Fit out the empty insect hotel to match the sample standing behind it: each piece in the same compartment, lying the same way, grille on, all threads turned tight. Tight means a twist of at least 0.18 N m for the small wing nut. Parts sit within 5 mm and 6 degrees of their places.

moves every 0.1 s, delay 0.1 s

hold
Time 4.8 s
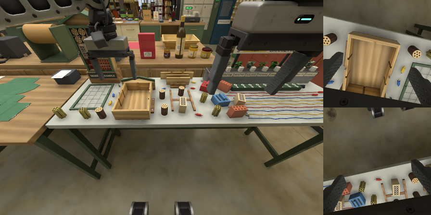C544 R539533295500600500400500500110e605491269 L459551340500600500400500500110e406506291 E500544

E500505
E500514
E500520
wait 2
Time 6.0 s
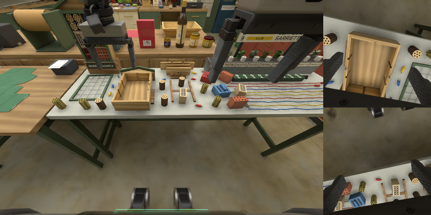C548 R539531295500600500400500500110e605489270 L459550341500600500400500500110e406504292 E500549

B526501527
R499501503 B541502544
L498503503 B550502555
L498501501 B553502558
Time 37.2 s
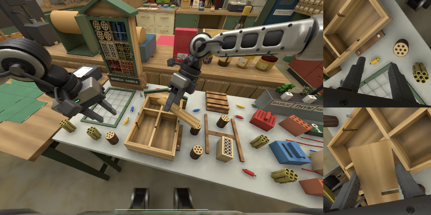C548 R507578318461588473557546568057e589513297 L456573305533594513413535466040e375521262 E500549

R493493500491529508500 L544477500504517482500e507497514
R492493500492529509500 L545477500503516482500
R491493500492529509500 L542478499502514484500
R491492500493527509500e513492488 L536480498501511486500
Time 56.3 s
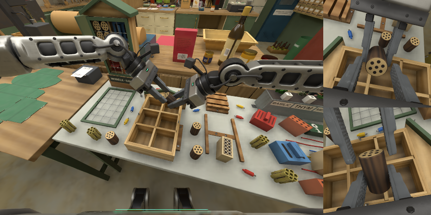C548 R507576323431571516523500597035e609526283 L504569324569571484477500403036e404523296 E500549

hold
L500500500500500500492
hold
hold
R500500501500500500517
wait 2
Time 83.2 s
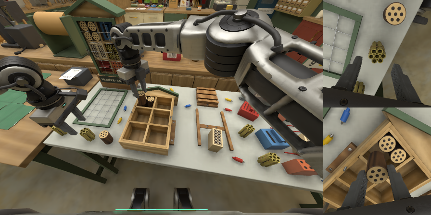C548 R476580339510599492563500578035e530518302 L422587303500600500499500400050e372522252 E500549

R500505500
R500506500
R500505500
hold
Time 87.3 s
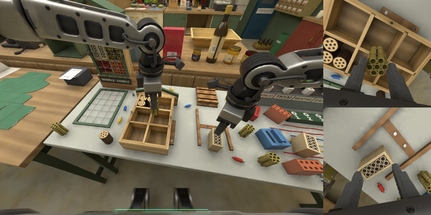C548 R554585298502600498563500578050e617512270 L494574320499600499509499400035e427505301 E500549

R557501471500500500500 L515511505
R556501471501500500500 L505512502
R552502473500500500500 L500508501
R547503475500500500500 L499503501
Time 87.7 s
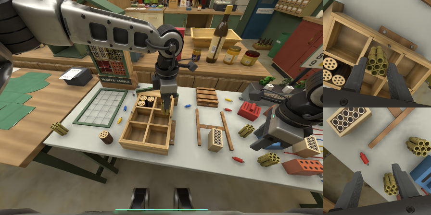C548 R579585286500600500563500578050e629531234 L503578322500600500510500401035e435508303 E500549

R535505482
R521508490
R510506496
hold
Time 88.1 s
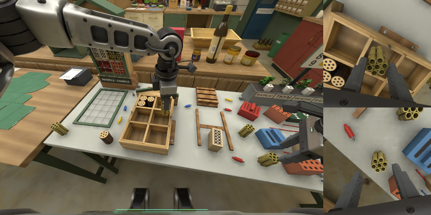C548 R593587278500600501563500578050e625543214 L503579322500600500510500401035e435508304 E500549

L500500500
R501501500
hold
hold
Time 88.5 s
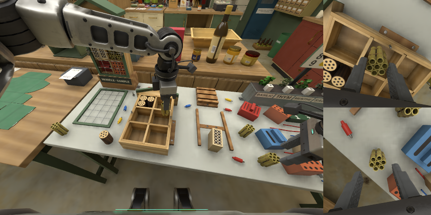C548 R594587278500600500563500578050e625543213 L503579322500600500510500401035e435508304 E500549

hold
L500501500500505500500
L500502501499510500500
L500504501499508500500
L500505500
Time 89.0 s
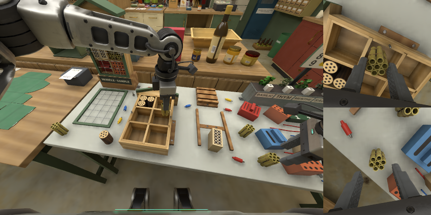C548 R594587278500600500563500578050e625543213 L503579323500600500503500400035e435509304 E500549

L500506499500501500500
L500506500
L500506500
L500504500
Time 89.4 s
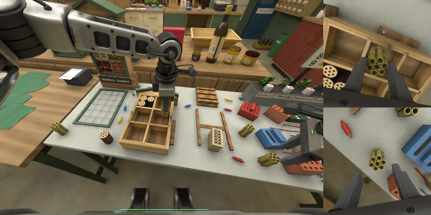C548 R594587278500600500563500578050e625543213 L503582323500600499500499400035e435510304 E500549

hold
hold
L500501500
R500505500 L500507500
R500511500 L500515501
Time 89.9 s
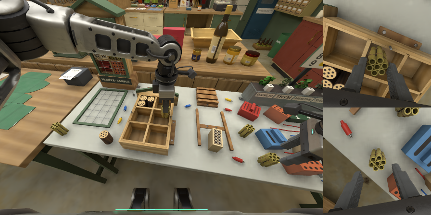C548 R594587278500600500563500578050e625543213 L503583322500600499500499400035e435511304 E500549

R500518501 L501519501
R500522501 L501520501
R500518500 L501516500
R500512500 L501511500
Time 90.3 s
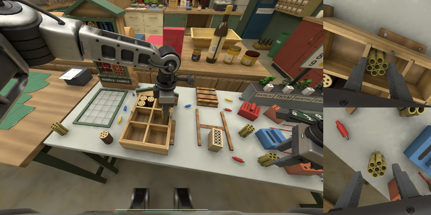C548 R594595278500600500563500578050e625542213 L503590323500600499500499400035e436515305 E500549

L500505500
hold
R500500500
R500500500500499500480 L500500500500500500510
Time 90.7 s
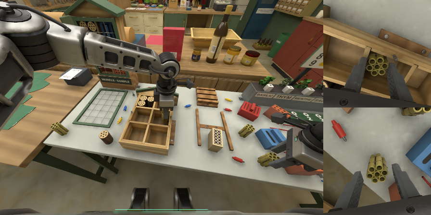C548 R594598278500600500563500578050e625542213 L503593323500600499500499400035e436516306 E500549

hold
hold
hold
hold
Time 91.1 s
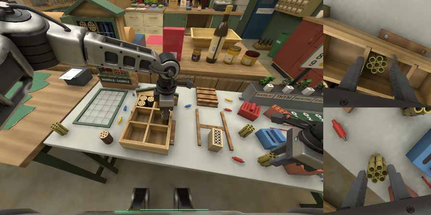C548 R594598278500600500562500578035e625542213 L503593323500600499500499400045e436516306 E500549

R500500500500501500494
hold
hold
R500494500 L499493500
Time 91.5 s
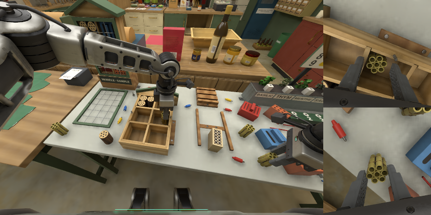C548 R594598278500600500563500578035e625542213 L503593323500600499500499400045e436516306 E500549

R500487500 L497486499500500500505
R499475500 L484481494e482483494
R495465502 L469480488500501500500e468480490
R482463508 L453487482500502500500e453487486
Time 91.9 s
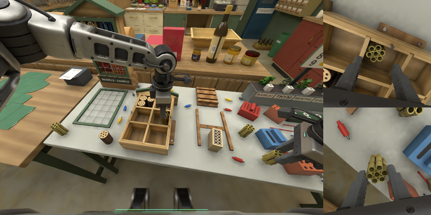C548 R594590278500600500563500578035e625542213 L498587321500600500500500400050e433513304 E500549

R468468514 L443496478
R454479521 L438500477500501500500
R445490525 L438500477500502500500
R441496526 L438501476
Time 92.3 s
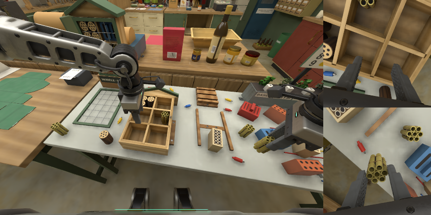C548 R579578285501600500563499578035e629533231 L474585312501600500497500400050e410509296 E500549

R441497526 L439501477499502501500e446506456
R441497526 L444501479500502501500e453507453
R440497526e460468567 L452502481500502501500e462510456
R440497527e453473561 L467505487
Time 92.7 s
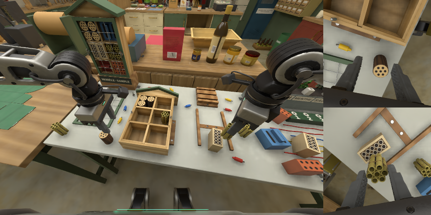C548 R553577296501600499563500578036e621515264 L449585302501600501494501400050e386511277 E500549

R440497527e449482554 L481508494
R441497528e447488546 L492506498
R441497528e445491539
R440497528e444495533
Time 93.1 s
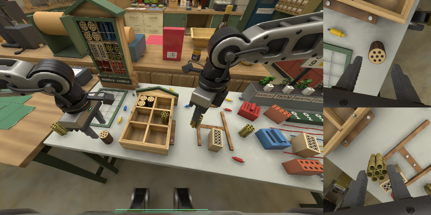C548 R528575307501600499563500578035e598506288 L442587299500600500494500400050e379515268 E500549

R441497527e444499527
R445497526e447503521
R451498523e452504515
R462503518e463506510
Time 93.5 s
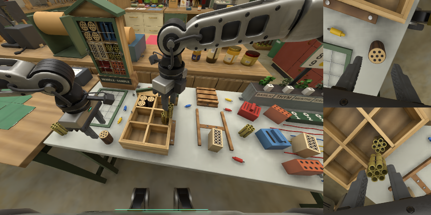C548 R503574318501600499563500578035e574505300 L442587299500600500494500400050e379515268 E500549

R474509513e474506506
R487512509e487507504
R496512504
R500508501
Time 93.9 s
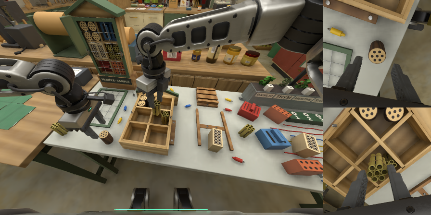C548 R493578322500600500563500578035e561507304 L442587299500600500494500400050e379515268 E500549

hold
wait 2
R502501500500498500500
R502502500500495500500
R502504500
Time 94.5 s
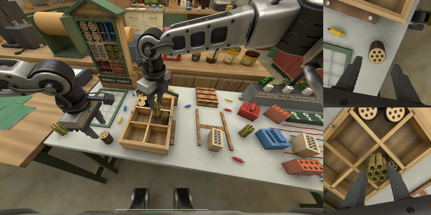C548 R494579323500600500562500578035e561509304 L442587299500600500494500400050e379515268 E500549

R501505500
R500506500
R500506500
R500506500
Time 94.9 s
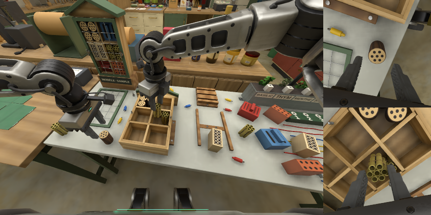C548 R494581323500600500560500580035e562510304 L442587299500600500494500400050e379515268 E500549

hold
R500501500
hold
hold
